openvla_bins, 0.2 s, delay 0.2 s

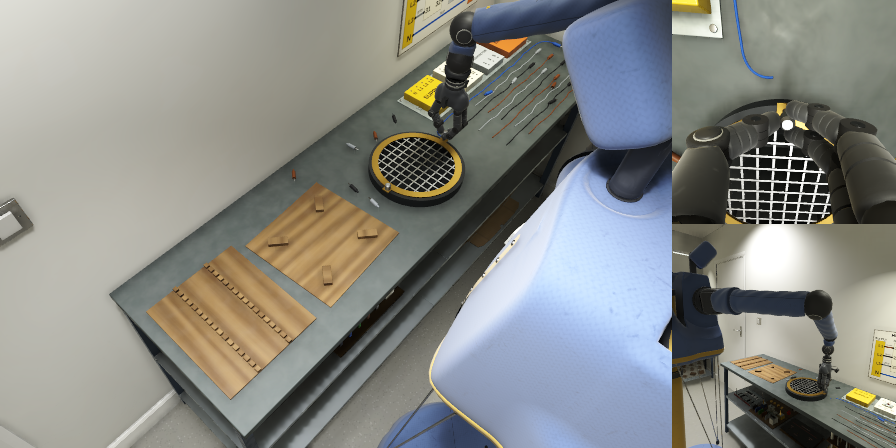R 351 -302 1706, 0 62 79, 74 53 -41, 3, tips 0 -14 176, 15 11 177, -15 11 178. Camera 1233, 0 -62 -79

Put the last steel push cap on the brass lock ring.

128 130 130 128 128 128 0 128 128 128 128 128 128 128 128 128
